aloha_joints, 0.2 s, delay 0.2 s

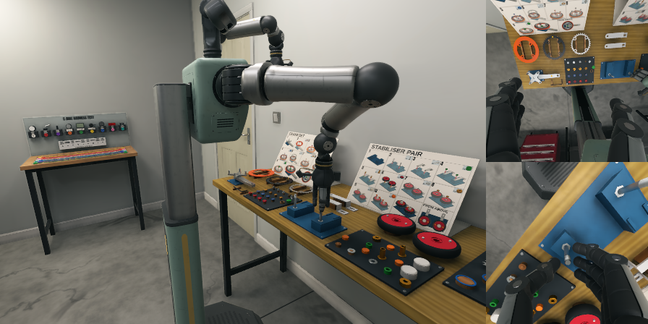R joints 89 55 -116 128 -65 -17 103, 375 -237 97, 3 5 -100, 56 83 6, 19, tips 0 -19 145, 23 17 147, 0 17 147, -23 17 147. L joints -19 146 51 110 -82 54 -120, 431 224 529, 0 0 -100, 0 -100 0, 126, tips 0 76 145, 23 -74 147, 0 -74 147, -23 -74 147. Torso joints 870. Base. Camera -208 -980 495, 34 91 -24, 93 -36 -3
[-0.337, 2.556, 0.891, 1.918, -1.431, 0.939, -2.100, 1.00, 0.000, 0.076, 0.145, 0.023, -0.074, 0.147, 0.000, -0.074, 0.147, -0.023, -0.074, 0.147, 1.561, 0.968, -2.018, 2.234, -1.143, -0.289, 1.792, 0.15, 0.000, -0.019, 0.145, 0.023, 0.017, 0.147, 0.000, 0.017, 0.147, -0.023, 0.017, 0.147, 0.870, 0.000, 0.000, 0.000]

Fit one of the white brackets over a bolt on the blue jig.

[-0.341, 2.556, 0.891, 1.918, -1.427, 0.936, -2.097, 1.00, 0.000, 0.076, 0.145, 0.023, -0.074, 0.147, 0.000, -0.074, 0.147, -0.023, -0.074, 0.147, 1.637, 0.920, -1.987, 2.243, -1.200, -0.201, 1.688, 0.29, 0.000, -0.028, 0.145, 0.023, 0.027, 0.147, 0.000, 0.026, 0.147, -0.023, 0.027, 0.147, 0.871, 0.000, 0.000, 0.000]
